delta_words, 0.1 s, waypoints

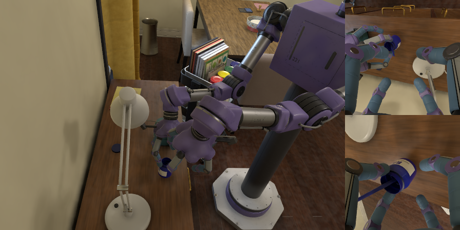R 47 846 636, 1 87 -50, 70 36 62, 84, tips 0 -47 178, 57 0 178, 0 57 179, -33 -1 177. L 91 658 511, -14 96 26, 73 27 -63, 79, tips 0 49 179, 49 0 178, 0 -49 179, -49 0 179. Camera 926, 5 68 73, 100 -8 0

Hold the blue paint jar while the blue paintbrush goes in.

R right 0 cw 1 close 4t500504499i499500500m500500500r505496498 L right 1 up 2 near 2 tipaway 0 open 1t500500500i501500500m500499500r499500500
